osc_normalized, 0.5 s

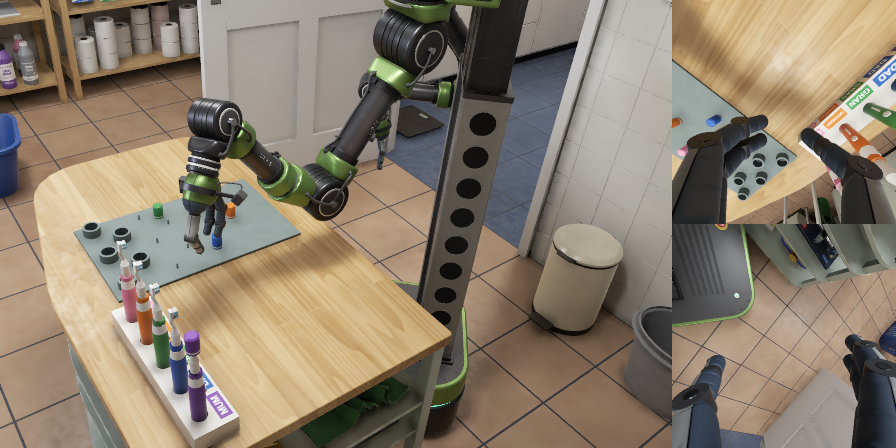R 184 -219 760, 36 0 -93, 93 0 36, 126, tips 0 -75 146, 12 74 147, -12 74 147. L 426 601 1016, 0 -5 -100, 19 98 -5, 36, tips 0 27 145, 12 -26 146, -12 -26 147. Base. Camera 103 1579 1806, 6 -80 -59, -99 -12 6

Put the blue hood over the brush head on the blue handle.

[0.000, -0.002, -0.001, 0.000, 0.000, 0.000, -1.00, 0.000, 0.000, 0.000, 0.000, 0.000, 0.000, 0.000, 0.000, 0.000, 0.140, -0.658, -0.305, 0.011, 0.010, -0.093, 0.43, 0.000, 0.000, 0.000, 0.000, 0.000, 0.000, 0.000, 0.000, 0.000, 0.000, 0.000, 0.000]
